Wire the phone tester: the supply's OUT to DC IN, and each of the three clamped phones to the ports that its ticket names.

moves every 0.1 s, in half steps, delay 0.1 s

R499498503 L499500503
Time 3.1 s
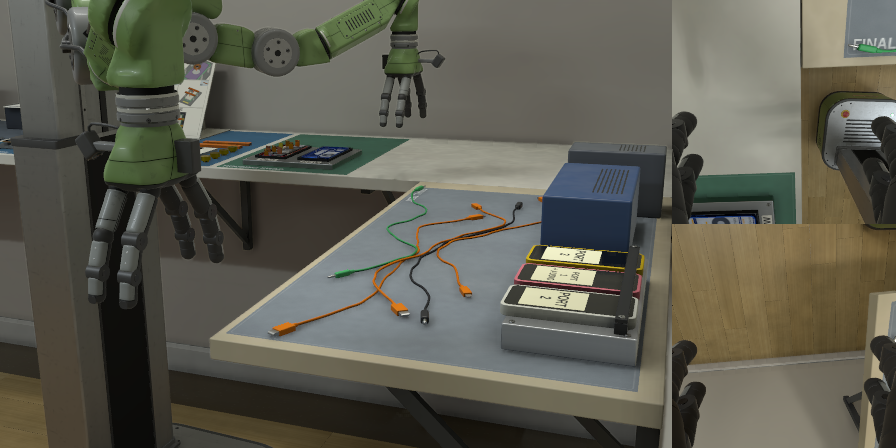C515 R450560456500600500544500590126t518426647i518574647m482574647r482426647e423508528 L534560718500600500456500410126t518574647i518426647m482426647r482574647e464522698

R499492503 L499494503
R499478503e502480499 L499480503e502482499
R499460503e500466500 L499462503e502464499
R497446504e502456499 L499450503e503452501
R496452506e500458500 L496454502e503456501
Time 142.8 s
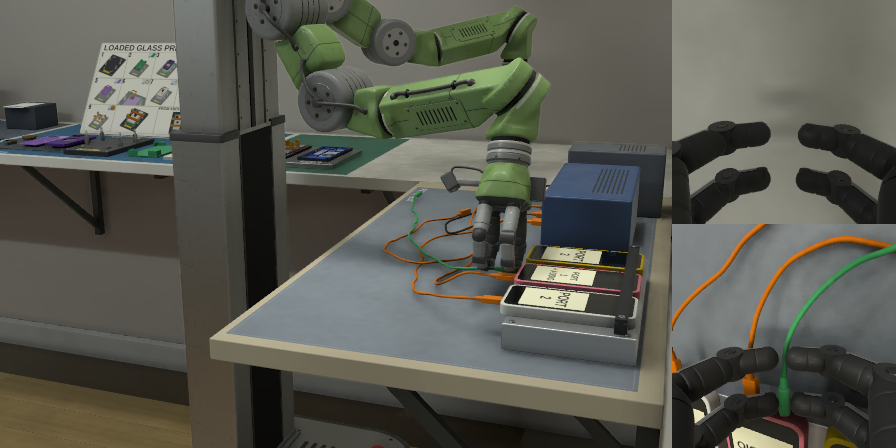C515 R549586522486592464534538586012t519485630i518513630m482514630r482486630e497534591 L598577730500600500538500593017t518516630i518483630m482483630r482517630e525519707

R496482505i500504500m500502500r500497500
R488464511506500498500t500501500i500501500r500500499
R461464517525500490500i500499500r500501500
R438472523545500484500t500498500i500502500m500502500r500498500
R433484544551492482500
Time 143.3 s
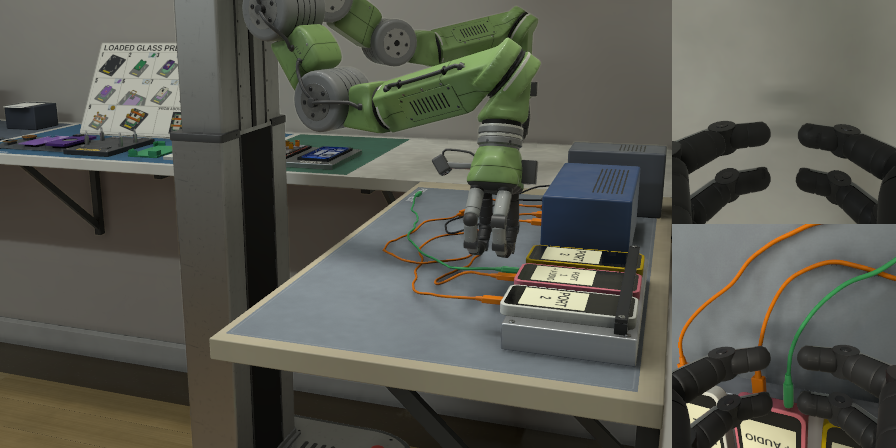C515 R543580526491597479536522591017t519484631i518517630m482517630r482483631e493534590 L598577730500600500538500593017t518516630i518483630m482483630r482517630e525519707

R447490568545480484500
R474500590529470492500
R501506604513466498500
R516510608503464501500
R516510608501464502500
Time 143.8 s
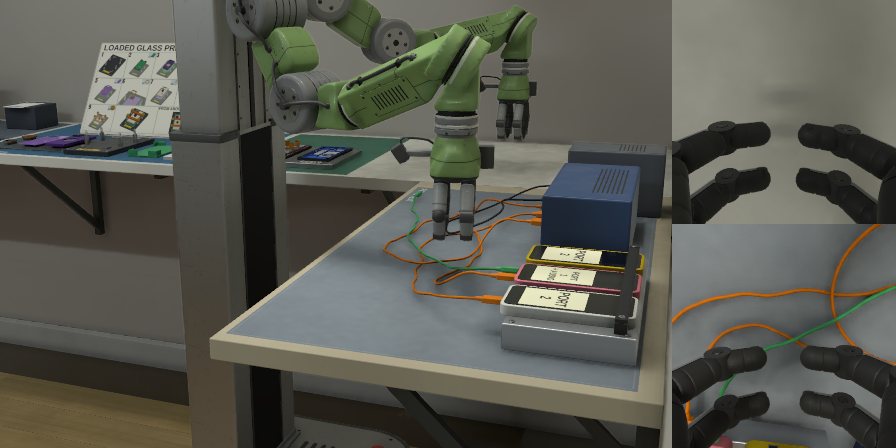C515 R539580549500600499513501599022t519481631i518519631m482519631r482481631e483536599 L598577730500600500538500593017t518516630i518483630m482483630r482517630e525519707

R515508606503462501500
R515508604502462499500
R515510604502464499500
R515510604503464501500
R516510605503462501500
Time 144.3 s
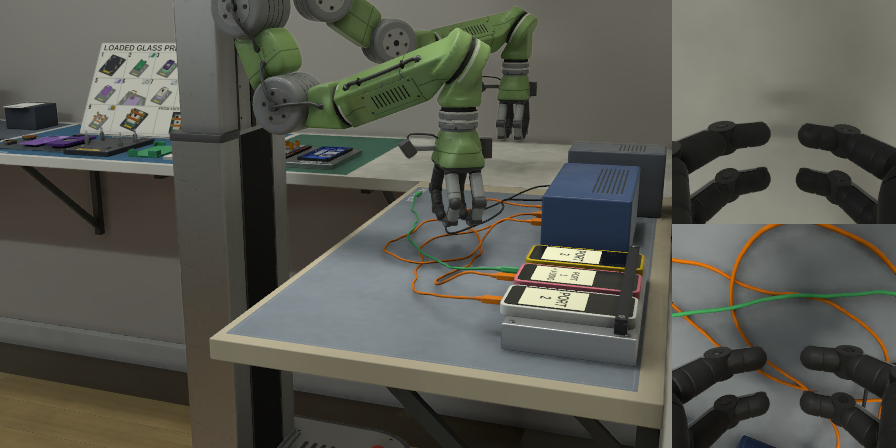C515 R543582578499600499476500597022t519481631i518519631m482519631r482481631e476538608 L598577730500600500538500593017t518516630i518483630m482483630r482517630e525519707

R516510605502462499500
R515510606502464499500
R516508605502464499500
R515508604503464501500
R515508604503462501500
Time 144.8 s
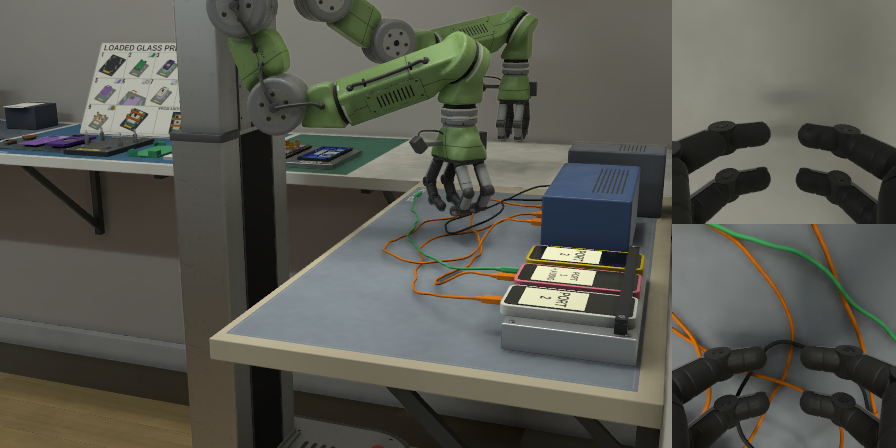C515 R548585606499600499446500584022t519481631i518519631m482519631r482481631e473538610 L598577730500600500538500593017t518516630i518483630m482483630r482517630e525519707

R517508602503464498500
R516508598503466498500
R511506577502472499500
R507504553503480501500
R505502528
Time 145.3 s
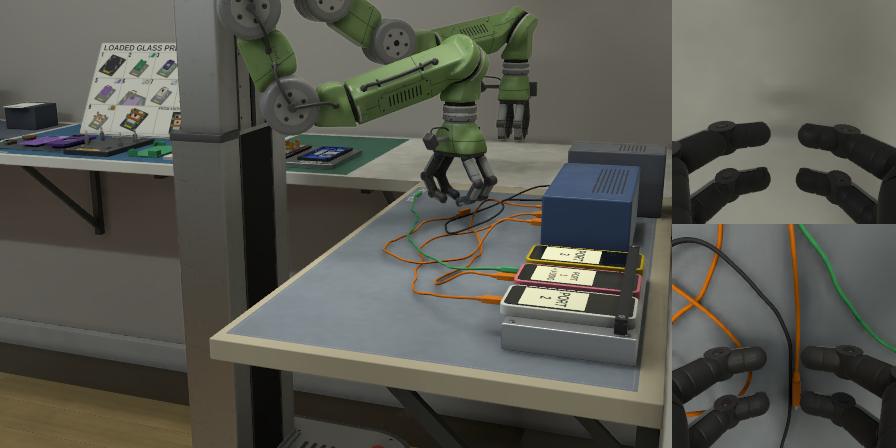C515 R551586625499600499428500569022t519481631i518519631m482519631r482481631e477538611 L598577730500600500538500593017t518516630i518483630m482483630r482517630e525519707

hold
hold
hold
hold
hold
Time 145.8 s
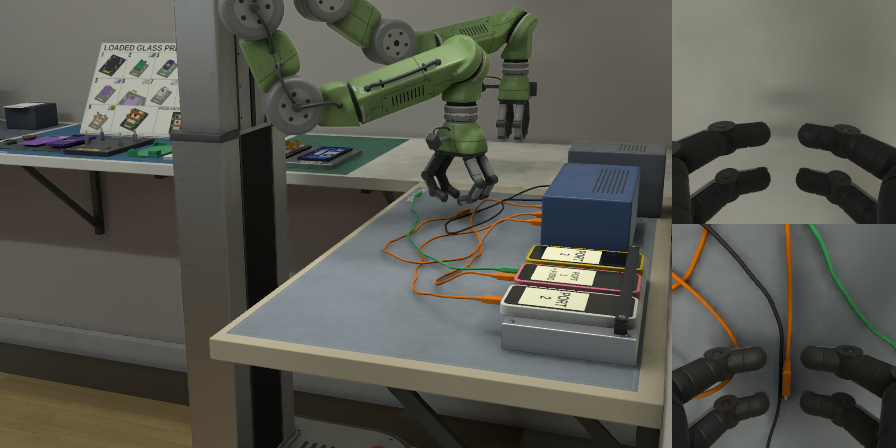C515 R552587626499600500427499568022t519481631i518519631m482519631r482481631e478538611 L598577730500600500538500593017t518516630i518483630m482483630r482517630e525519707

hold
R496498498
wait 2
R499500498
R498502501
R498508508499504498500
R500518514499510498500
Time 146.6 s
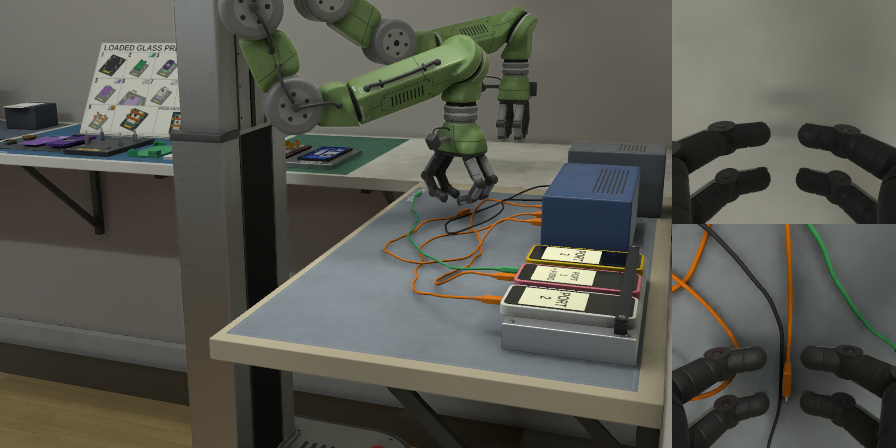C515 R551587626499600500428500569022t519481631i518519631m482519631r482481631e477539611 L598577730500600500538500593017t518516630i518483630m482483630r482517630e525519707

R499524513
R496526508
R495520503
R494514502
R492506506
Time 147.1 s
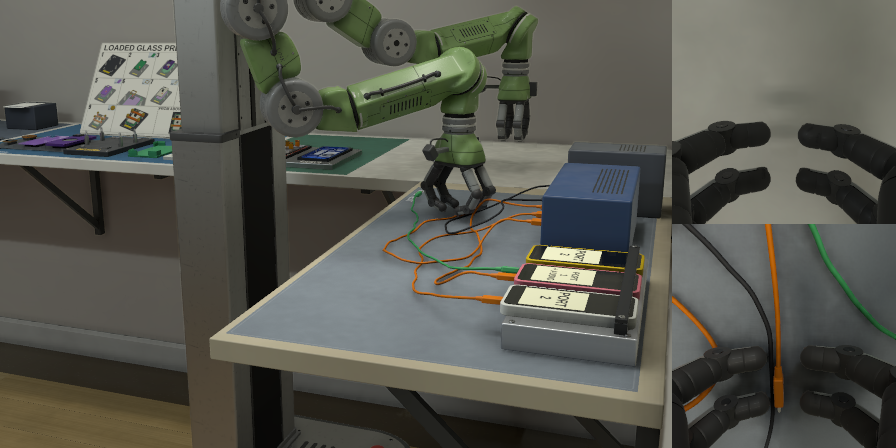C515 R551593628500600500430500572022t519481631i518519631m482519631r482481631e477540611 L598577730500600500538500593017t518516630i518483630m482483630r482517630e525519707

R487502509
R486500512
R486502512
R485504513
R483504514
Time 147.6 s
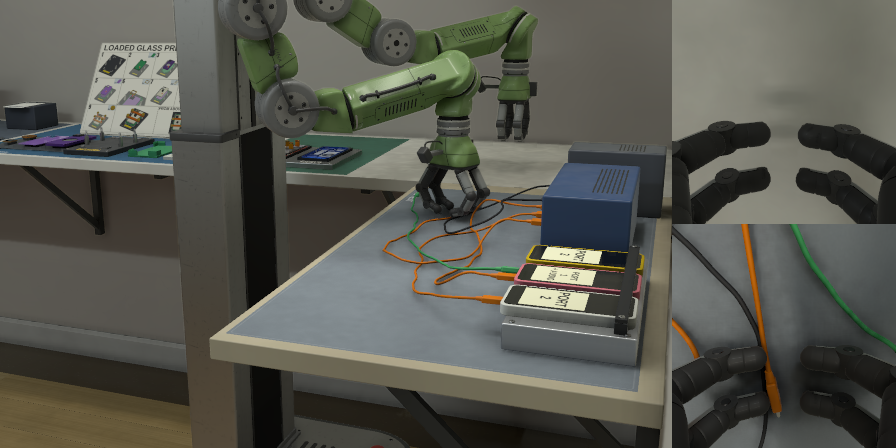C515 R549594631500600500430500572022t519481631i518519631m482519631r482481631e475540611 L598577730500600500538500593017t518516630i518483630m482483630r482517630e525519707

R480504516
R480500516
R488486508500498500500
R498470497502494499500t500499500
R502462489502488499500
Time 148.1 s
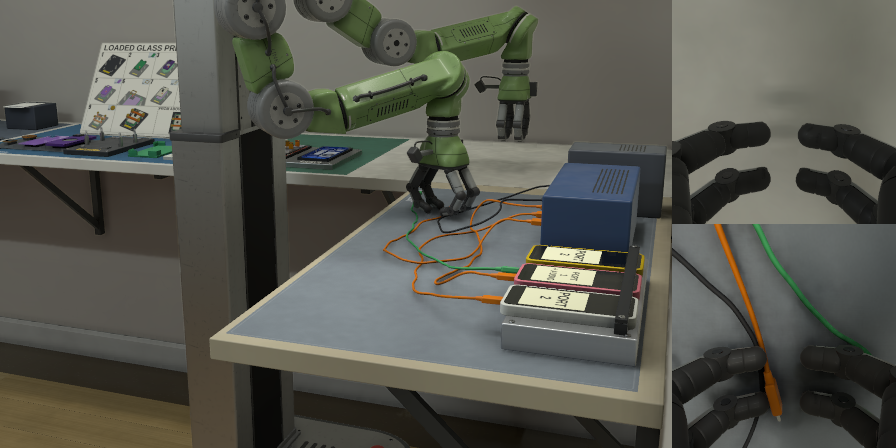C515 R546591634500600500429500570022t519481631i518519631m482519631r482481631e473540611 L598577730500600500538500593017t518516630i518483630m482483630r482517630e525519707

R498466487500484500500
R499478491498486501500
R498492497500494500500
hold
hold
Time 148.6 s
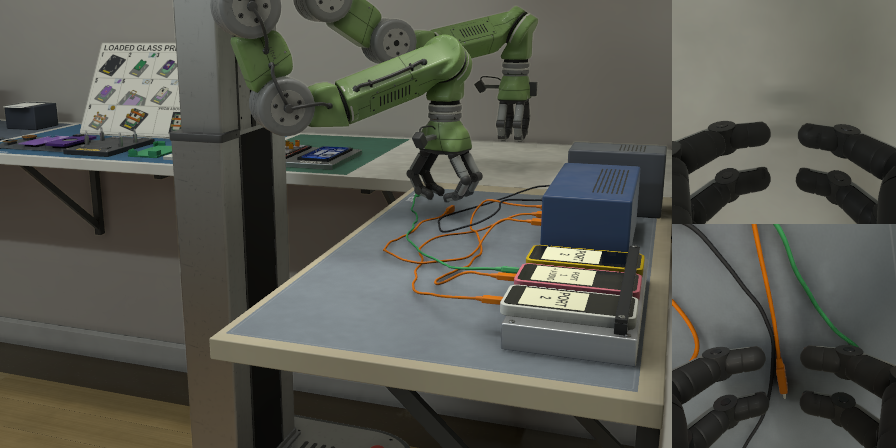C515 R546587632500600500423500564022t519480631i518519631m482519631r482481631e473539611 L598577730500600500538500593017t518516630i518483630m482483630r482517630e525519707

R503504501493494505500t500503500i500497500m500497500r500503500
R506512501487486509500t500502499i500497499m500497499r500503499
R507520503485484510500t500506497i500491496m500491496r500509496
R506524501488488511500t499500500i500499500m500499500r500501500
R503524501t500503499i500495498m500495498r500505498
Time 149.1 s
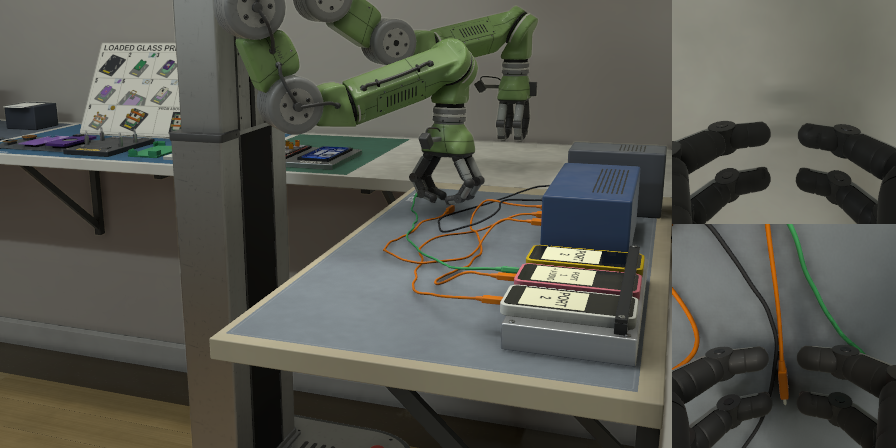C515 R547591633494599491418500557012t519485629i518513628m482513628r482487628e479538613 L598577730500600500538500593017t518516630i518483630m482483630r482517630e525519707

R499522498498498501500t500499502i500501502m500501502r500499502
Rt500503501i500497501m500497501r500503501
Rt500504501i500497502m500497502r500503502
Rt500505501i500496501m500496501r500504501
R497500499t500505500i500496500m500495500r500504500
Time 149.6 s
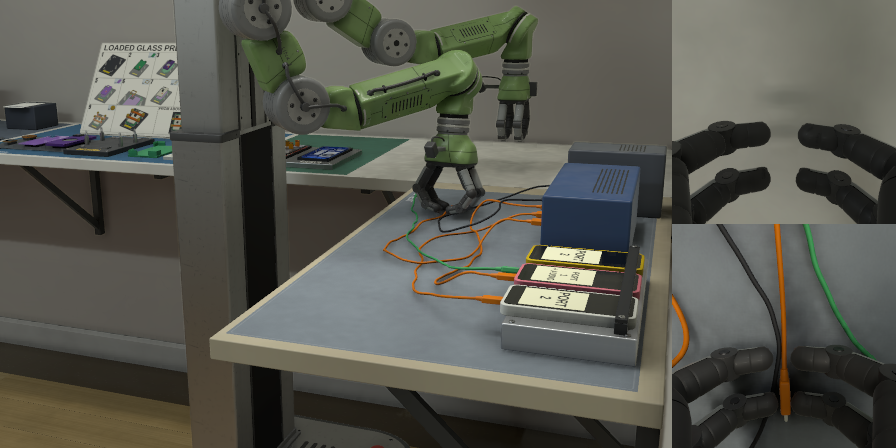C515 R547593633493599490417500556008t518487630i518511630m482511631r482489630e479539613 L598577730500600500538500593017t518516630i518483630m482483630r482517630e525519707

Rt500504500i500495500m500500499r500500499
Rt500504500i500495500m500500499r500500499
Rt500504500i500495500
R497496499t500504500i500495500
R499482498t500505499i500494499
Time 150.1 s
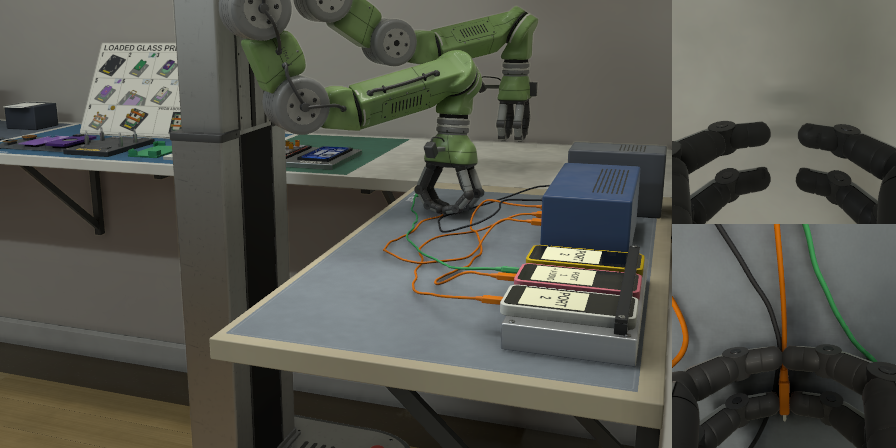C515 R547594633493599490417500556000t518493631i518506631m482511630r482489630e479539613 L598577730500600500538500593017t518516630i518483630m482483630r482517630e525519707

R504470499500504500500t500505499i500494499
R519474499500518500500t500506499
R534484501500534500500
R543494499498544501500t500505495i500491493m500494497r500506497
R546498500500548500500t500502496i500494495m500497499r500503499
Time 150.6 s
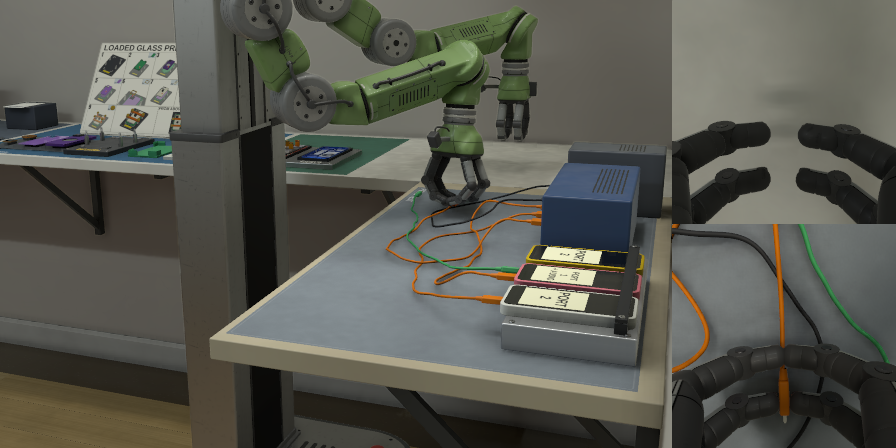C515 R552589633492599491427500569000t518495633i518506634m482511630r482489630e486537615 L598577730500600500538500593017t518516630i518483630m482483630r482517630e525519707

R543506499499544498500t500503496i500493495m500496499r500504499
R536514500499538498500t500503497
R519522499500522500500i500495497
R506522498502508499500t500503498
R497516499
